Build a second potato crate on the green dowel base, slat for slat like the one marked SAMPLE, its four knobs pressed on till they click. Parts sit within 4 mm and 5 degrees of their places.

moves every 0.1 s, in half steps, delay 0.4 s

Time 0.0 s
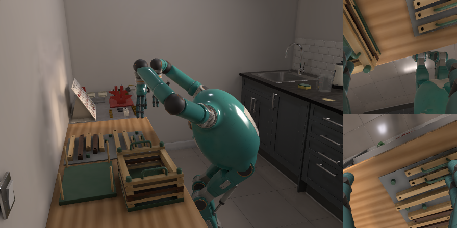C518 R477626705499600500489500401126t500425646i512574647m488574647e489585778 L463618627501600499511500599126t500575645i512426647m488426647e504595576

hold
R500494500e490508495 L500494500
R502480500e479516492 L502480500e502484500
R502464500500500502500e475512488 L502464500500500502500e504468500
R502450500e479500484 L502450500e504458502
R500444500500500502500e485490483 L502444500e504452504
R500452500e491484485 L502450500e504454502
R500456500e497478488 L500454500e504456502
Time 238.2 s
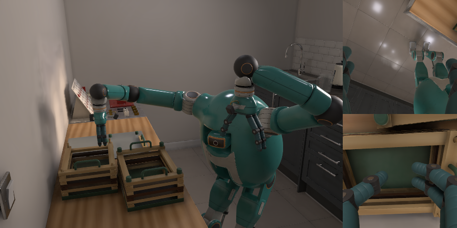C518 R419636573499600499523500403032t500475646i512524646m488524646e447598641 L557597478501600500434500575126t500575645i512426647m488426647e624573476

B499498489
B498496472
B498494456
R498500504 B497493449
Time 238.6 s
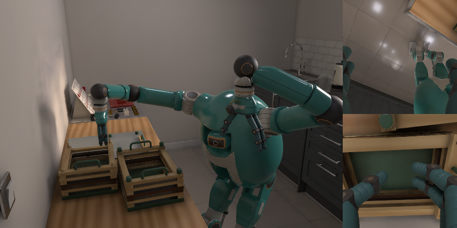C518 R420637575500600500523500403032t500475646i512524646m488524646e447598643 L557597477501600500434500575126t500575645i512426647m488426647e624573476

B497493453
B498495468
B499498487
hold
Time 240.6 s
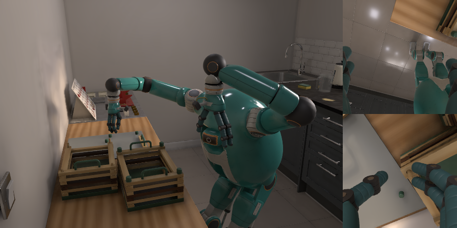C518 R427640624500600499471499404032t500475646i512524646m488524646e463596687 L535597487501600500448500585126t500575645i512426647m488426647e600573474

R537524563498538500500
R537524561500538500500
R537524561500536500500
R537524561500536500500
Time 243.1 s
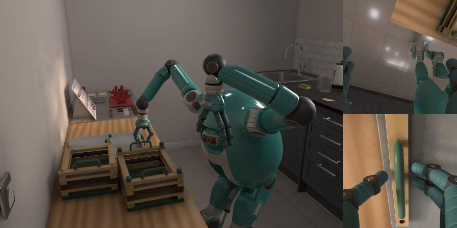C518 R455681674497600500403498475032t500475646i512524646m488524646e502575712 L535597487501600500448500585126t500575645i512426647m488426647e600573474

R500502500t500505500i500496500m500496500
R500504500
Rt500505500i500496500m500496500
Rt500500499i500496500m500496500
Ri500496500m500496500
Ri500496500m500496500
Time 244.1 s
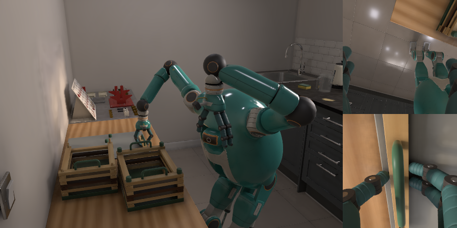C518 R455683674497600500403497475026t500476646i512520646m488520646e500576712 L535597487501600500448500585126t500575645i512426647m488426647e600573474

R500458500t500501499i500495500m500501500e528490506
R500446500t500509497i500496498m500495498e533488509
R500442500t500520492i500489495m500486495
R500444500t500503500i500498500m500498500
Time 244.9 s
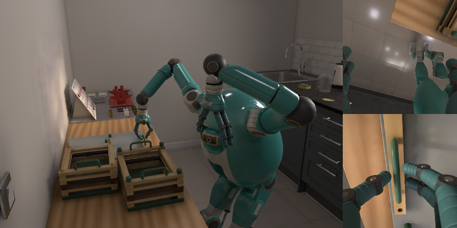C518 R455671674497600500403497475010t500483643i512510645m488511645e507572713 L535597487500600500448500585126t500575645i512426647m488426647e600572474

R500500500t500505500i500496500m500495500
hold
Rt500497500i500508500m500508500
R502500500t500488500i500517500m500517500
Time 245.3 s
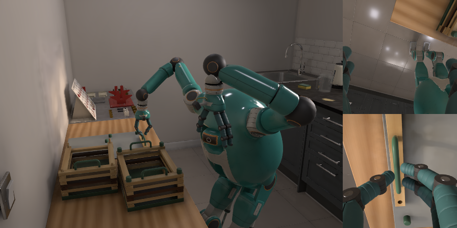C518 R455667674497600500403497475007t500485645i512508647m488510647e509571714 L535597487501600500448500585126t500575645i512426647m488426647e600573474

R504500500t500486500i500518500m500518500
R504500500500498502500i500513500
R504500500
hold
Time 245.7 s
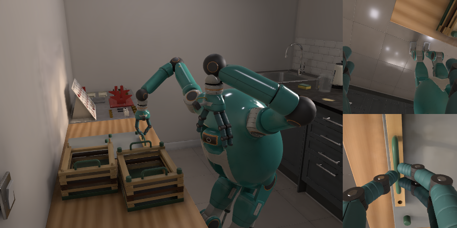C518 R455667674497600500403497475001t500488645i512506646m488506647e509571714 L535597487501600500448500585126t500575645i512426647m488426647e600573474

hold
hold
R500528500
R500554500
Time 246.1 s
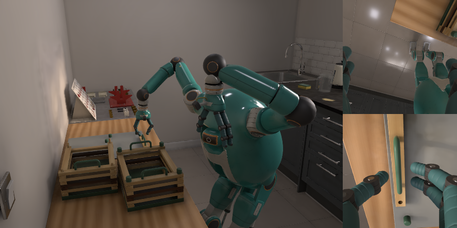C518 R455667674496600500403496474031t500475645i512523646m488523647e510571714 L535597487501600500448500585126t500575645i512426647m488426647e600573474

R500560500
R500550500498500500500
R502540500
R502530500
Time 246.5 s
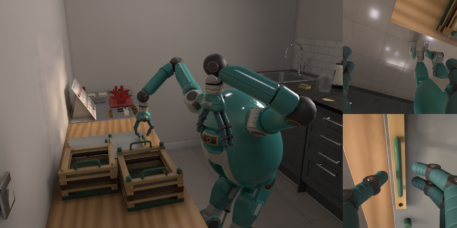C518 R456671674496600500403497474033t500475645i512524646m488524647e509571714 L535597487501600500448500585126t500575645i512426647m488426647e600573474

R500518500
hold
hold
hold
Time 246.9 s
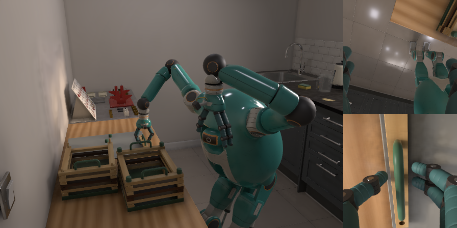C518 R456680674497600499404497474033t500474645i512524646m488524647e502574713 L535597487501600500448500585126t500575645i512426647m488426647e600573474

Rt500505500i500495500m500495500
hold
Rm500495500
Rt500505500i500495500m500495500
Rt500499500i500495500m500499500
Rt500505499i500497499m500496499
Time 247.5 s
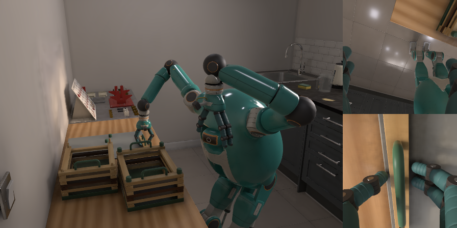C518 R456683674496600499404496474031t500475645i512524646m488523647e501575712 L535597487501600500448500585126t500575645i512426647m488426647e600573474

Rt500517493i500489495m500487495
Rt500528487i500481492m500480492
R500492500t500530484i500478490m500477490
R500480500i500478491m500477490
R500466500
R500452500t500528486e530490506
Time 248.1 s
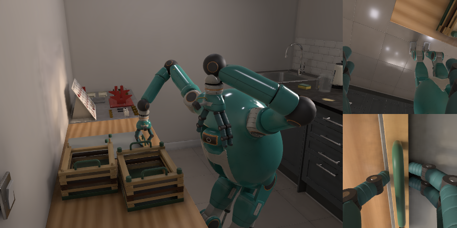C518 R456683674496600499404496474022t500480645i512519646m488518647e501575712 L535597487501600500448500585126t500575645i512426647m488426647e600573474

R500442500e536490507
R500440500
R500454500
R500478500
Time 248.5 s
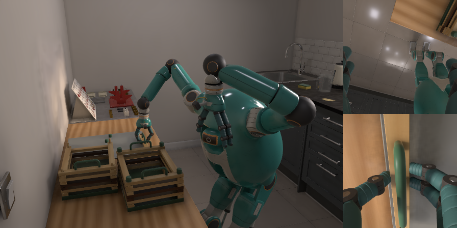C518 R456680674496600499404496474019t500481645i512518646m488518646e503573713 L535597487501600500448500585126t500575645i512426647m488426647e600573474

hold
hold
R487478489502490500500
R472456476502480500500
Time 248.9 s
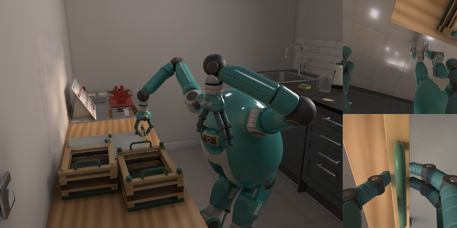C518 R456667674496600499404496474019t500481645i512518646m488518646e511571714 L535597487501600500448500585126t500575645i512426647m488426647e600573474

R459456463500472500500
R453466456498468500500
R449474454500464500500
R447480454500464500500
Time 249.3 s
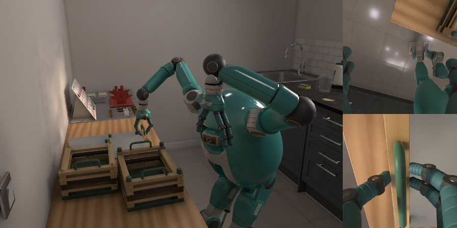C518 R455664673496600500404496471019t500481645i512518646m488518646e510571714 L535597487501600500448500585126t500575645i512426647m488426647e600573474

R448484452500464500500
R450486452500464500500
R449486454500464500500
R447486454500464502500
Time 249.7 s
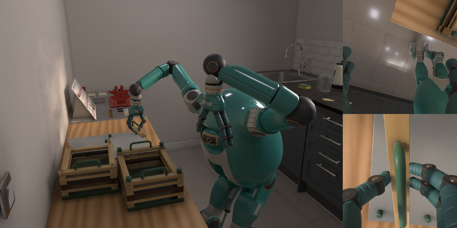C518 R445656664497600499414496450019t500481645i512518646m488518646e501576713 L535597487501600500448500585126t500575645i512426647m488426647e600573474

R447486454500464502500
R447484454500464500500
R448484452500464500500
R450486452500466502500
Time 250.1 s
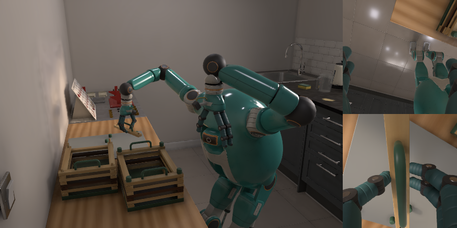C518 R434653654498600498430497428019t500481645i512518646m488518646e488583709 L535597487501600500448500585126t500575645i512426647m488426647e600573474

R447486454500466502500e452526452
R447486454500464500500e454518446
R448484452500464500500
R448486452500464502500
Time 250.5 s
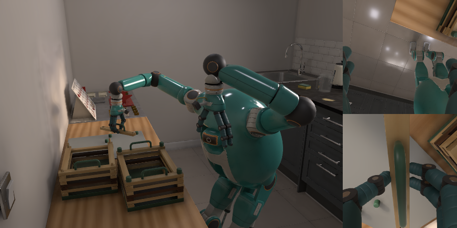C518 R423649643499600497452497412019t500481645i512518646m488518646e475592701 L535597487501600500448500585126t500575645i512426647m488426647e600573474

R448488452500464502500
R447488454500464502500
R447490454500464502500
R449494454500466500500
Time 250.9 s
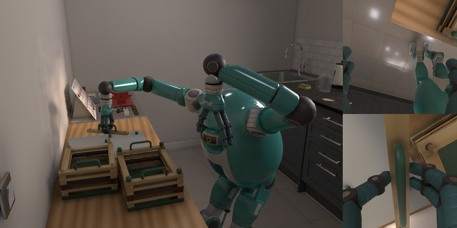C518 R412646633500600496477497403019t500481645i512518646m488518646e464596689 L535597487501600500448500585126t500575645i512426647m488426647e600572474

R455506458500470500500
R462516467500474502500
R477514480
R492504493500496502500
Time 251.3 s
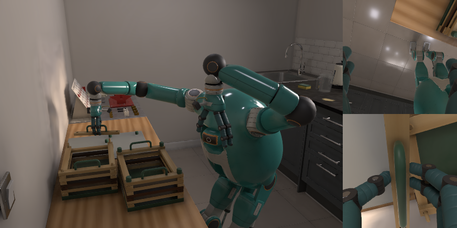C518 R401644622501600496505496400019t500481645i512518646m488518646e456600673 L535597487501600500448500585126t500575645i512426647m488426647e600572474

hold
hold
R502502496500500504500
R505504490
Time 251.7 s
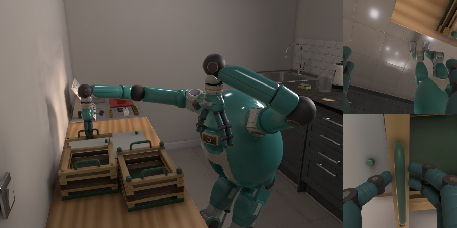C518 R393646615502600496522496403019t500481645i512518646m488518646e453602660 L535597487501600500448500585126t500575645i512426647m488426647e600572474

R505506492498498502500
R502510496
R500512500500500500500
R500514500
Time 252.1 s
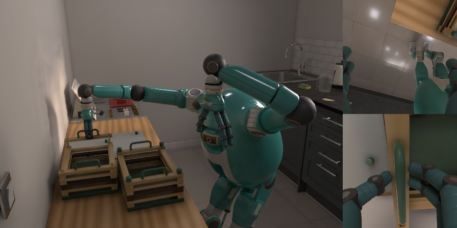C518 R393646615500600496523496403019t500481645i512518646m488518646e453602661 L535597487501600500448500585126t500575645i512426647m488426647e600572474

R500518500
R500520500
R500520500
R500520500
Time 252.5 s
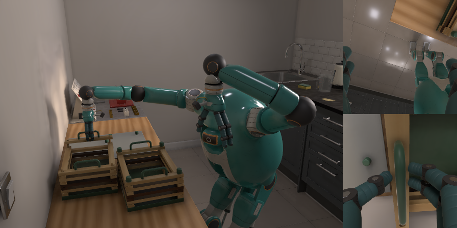C518 R394648614499600496524496403019t500481645i512518646m488518646e453603662 L535597487501600500448500585126t500575645i512426647m488426647e600572474

R500512500
hold
hold
Rt500521491i500482493m500482493
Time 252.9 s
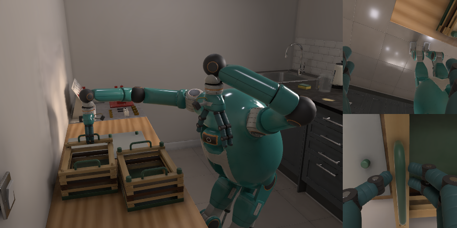C518 R394652614499600496524496403019t500481645i512518646m488518646e453605662 L535597487501600500448500585126t500575645i512426647m488426647e600572474

R500500500t500507497i500494498m500494498
Rt500499500i500501500m500501500
Rt500498500i500502500m500502500
Rt500498500i500503500m500503500
hold
R500494500
R500470500
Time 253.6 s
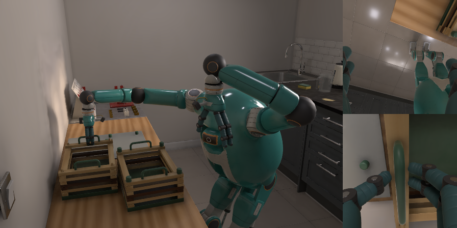C518 R394654614499600496524496403022t500480645i512519646m488519646e453606663 L535597487501600500448500585126t500575645i512426647m488426647e600572474

R500442500m500501500e502468494
R500418502t500499500i500501500
R501412512m500501500
R501438540t500498500
